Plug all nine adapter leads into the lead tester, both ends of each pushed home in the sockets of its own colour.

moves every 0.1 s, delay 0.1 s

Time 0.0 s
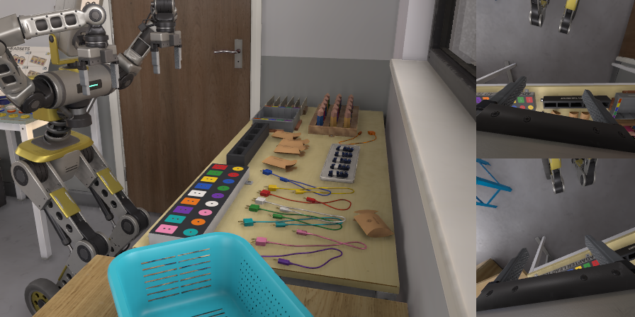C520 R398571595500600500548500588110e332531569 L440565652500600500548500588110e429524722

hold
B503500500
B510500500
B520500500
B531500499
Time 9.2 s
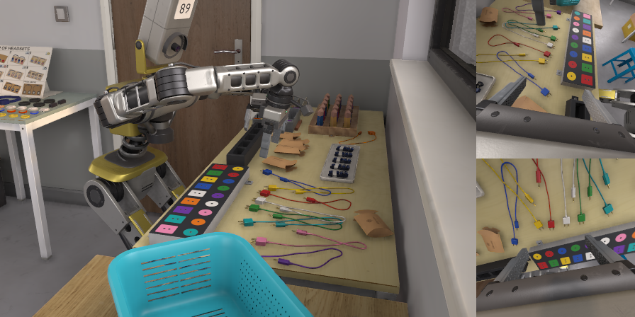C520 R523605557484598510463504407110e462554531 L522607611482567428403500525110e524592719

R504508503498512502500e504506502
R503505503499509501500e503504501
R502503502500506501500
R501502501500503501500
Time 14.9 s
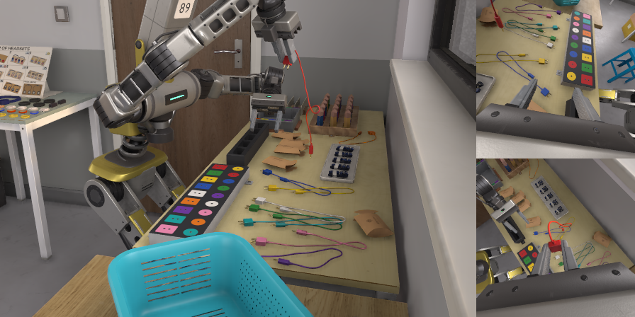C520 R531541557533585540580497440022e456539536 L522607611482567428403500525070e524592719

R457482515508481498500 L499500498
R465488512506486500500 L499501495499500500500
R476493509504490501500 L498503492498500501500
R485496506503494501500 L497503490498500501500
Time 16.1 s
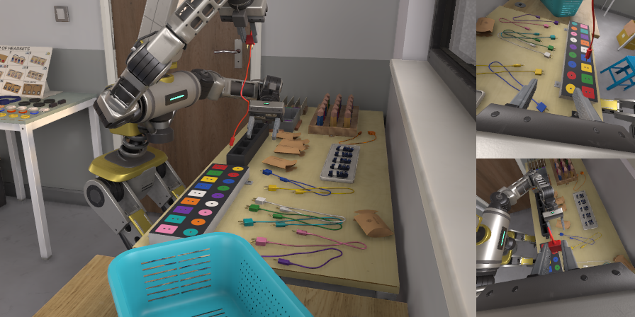C520 R509531565519577561596500470022e448540527 L519609600480560423403500525070e527597712

L498501493498500500500
L499501494
L499502496499500500500
L499501498
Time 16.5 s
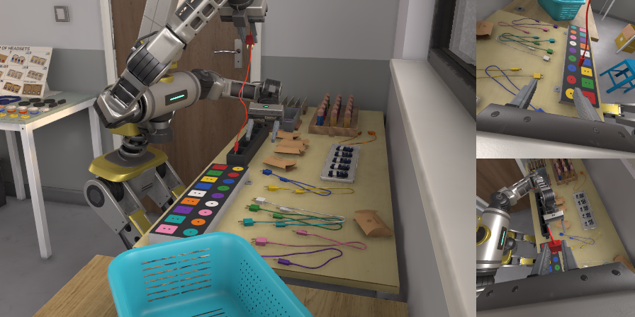C520 R509531565519577561595500470022e448540527 L518610597479558421403500525070e528599710

L499500499
hold
hold
hold
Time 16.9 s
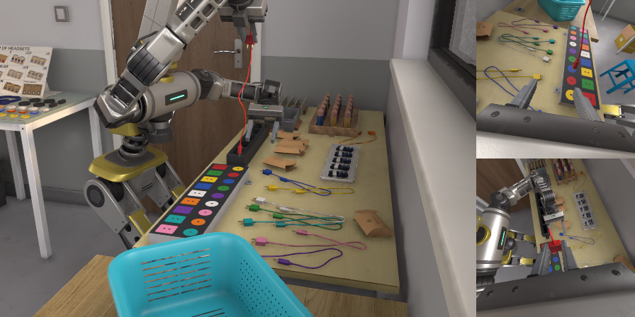C520 R509531565519577561595500470022e448540527 L518610596479558421403500525070e528599709

hold
hold
hold
hold
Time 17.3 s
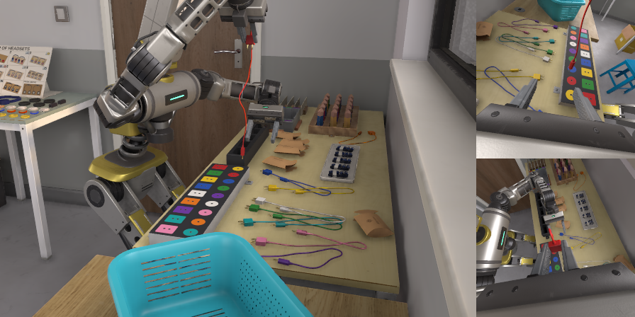C520 R509531565519577561595500470022e448540527 L518610596479558421403500525070e528599709

hold
hold
hold
hold
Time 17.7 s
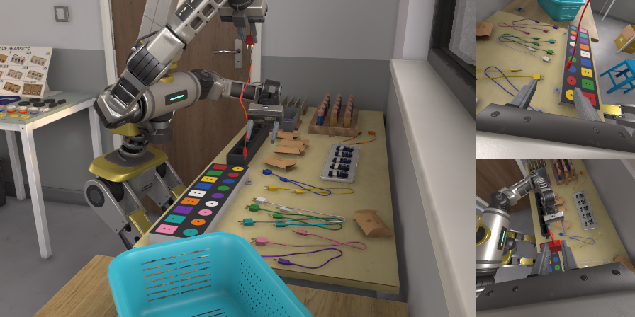C520 R509531565519577561595500470022e448540527 L518610596479558421403500525070e528599709

hold
L495502490503500499474
L490505478506500498500
L486506468508500497500
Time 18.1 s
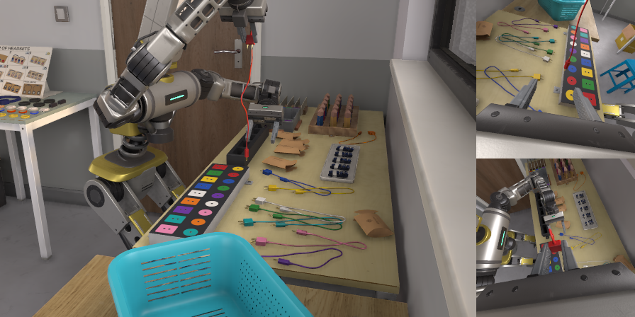C520 R509531565519577561595500470022e448540527 L517611595480559422403500525065e529599707

R500500500 L485506465509499497500
L488504466508499498500
L492503469505500498500
L496502477
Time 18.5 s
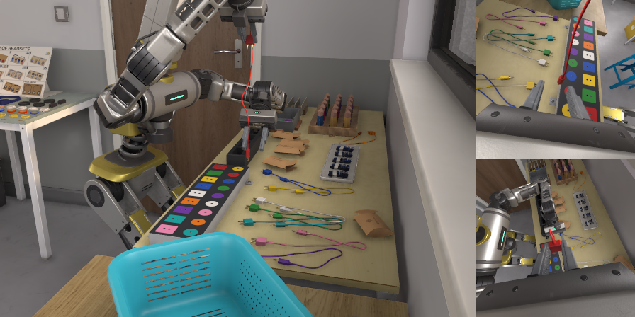C520 R509531565519577561595500470022e448540527 L511613581482569430403501525044e536599686

L498500486
L500499493
hold
L500500500
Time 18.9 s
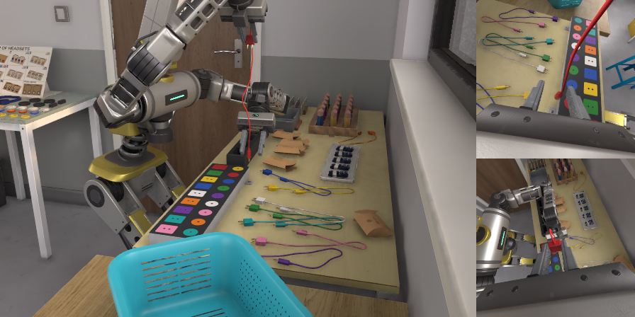C520 R509531565519577561595500470022e448540527 L510613574483570431403501525044e537599677

hold
hold
hold
hold
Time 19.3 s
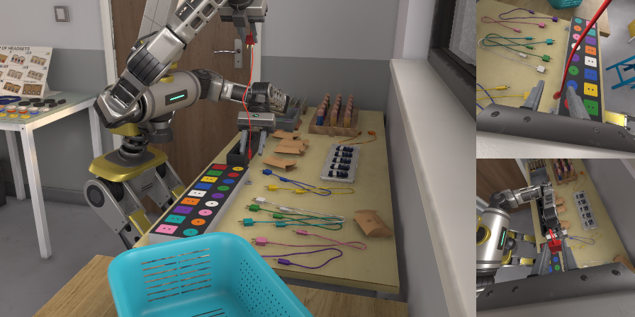C520 R509531565519577561595500470022e448540527 L510613574483570431403501525044e537599677

hold
hold
hold
hold
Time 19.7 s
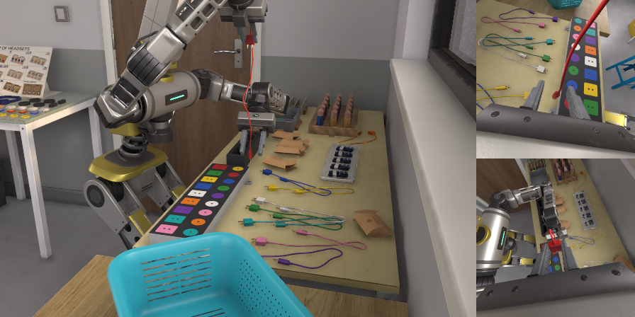C520 R509531565519577561595500470022e448540527 L510613574483570431403501525044e537599677

hold
hold
L499503504500500499490
L498506507499500497482
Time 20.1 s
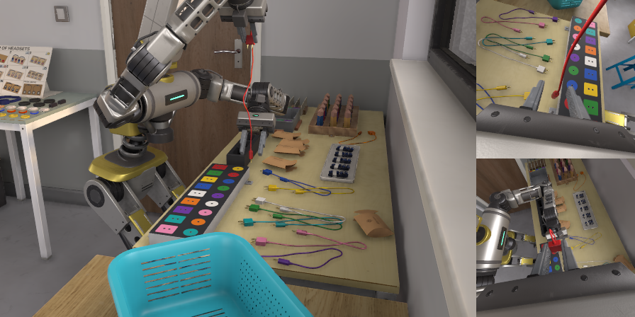C520 R509531565519577561595500470022e448540527 L510613574483570431403501525044e537599677

L499505506
hold
L500500500
L499500500500500500474
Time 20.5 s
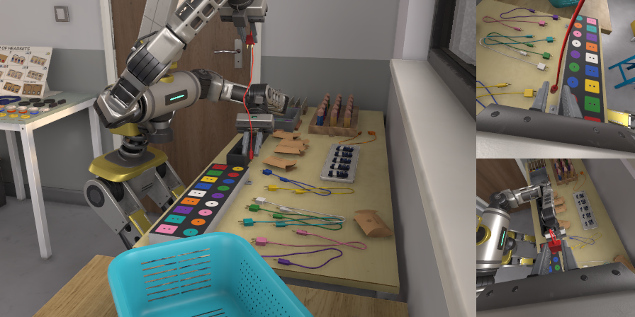C520 R509531565519577561595500470022e448540527 L510615576485570430403504525026e537600680

L500500500
hold
L501500499
hold
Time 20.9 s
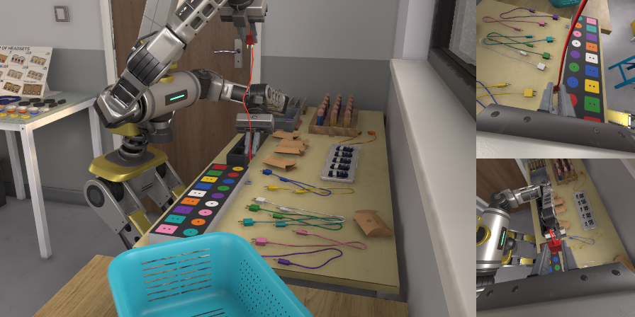C520 R509531565519577561595500470022e448540527 L510615576485570430403504525010e537600680

hold
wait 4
B499500498
B499500494
B500500492
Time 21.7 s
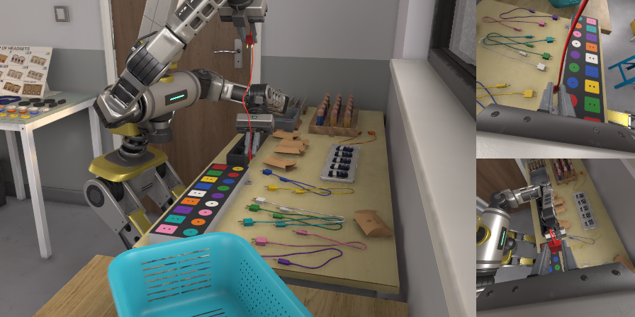C520 R508531565519577561595500470022e448540527 L509615575485570430403504525010e537600679

hold
hold
hold
hold
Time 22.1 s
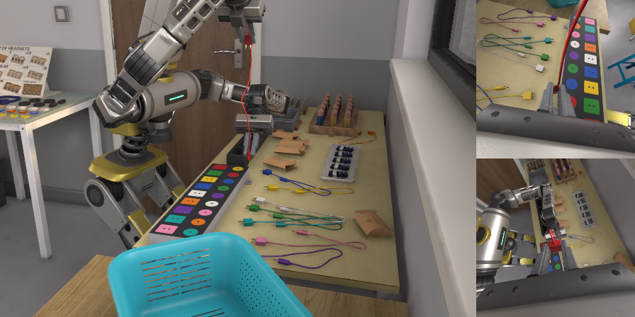C520 R508531564520577561595500469022e446540527 L509615574484570430404504527010e537600678

hold
R500498500 L500498500
R500491500e500491500 L500491500e500491500
R500483500e500483499 L500483500e500483500
R500476500e500477500 L500477500e500477500
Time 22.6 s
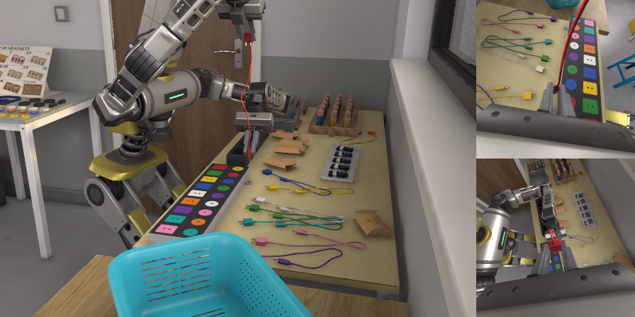C520 R508528564520577561595500469022e446539528 L509612574484570430404504527010e537599678

R500473500e501475503 L500474500e501475499
R500473500e501475504 L500473500e501475499
R500477500e500477502 L500476500e500478499
R500481500e500480499 L500480500e500480500
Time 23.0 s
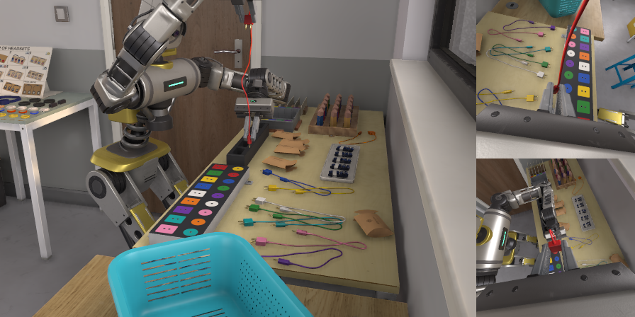C520 R508517564520577561595500469022e447528529 L509601574484570430404504527010e538588677

R500481500e500481499 L500481500e500480500
R500482500e499482498 L500483500e500481501
R500487500e498485495 L500487500e499484502
hold
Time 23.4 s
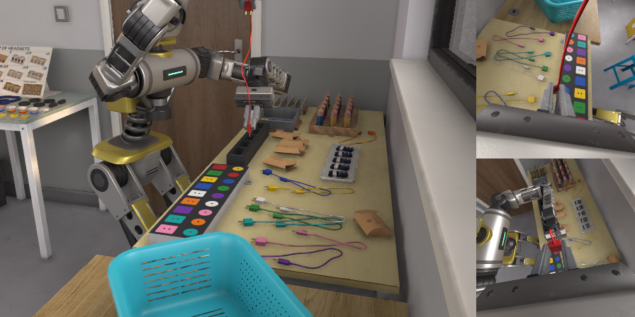C520 R508509564520577561595500469022e447520528 L509593574484570430404504527010e538580678

hold
hold
hold
hold
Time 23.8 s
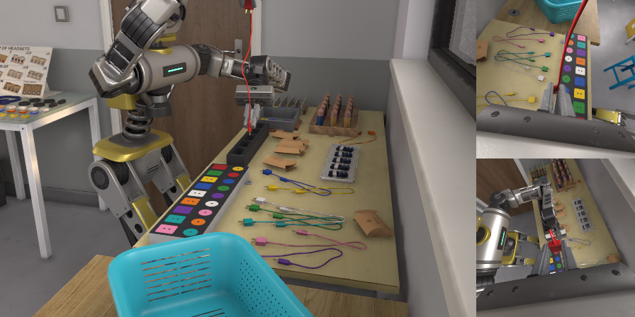C520 R508508563520577561595500469022e446518527 L509593574484570430404504527010e537578678

hold
R495509501498500501500 L494505504500500501500
R489519503496500501500 L487512508
R483529505495499502500 L481522512499500502500
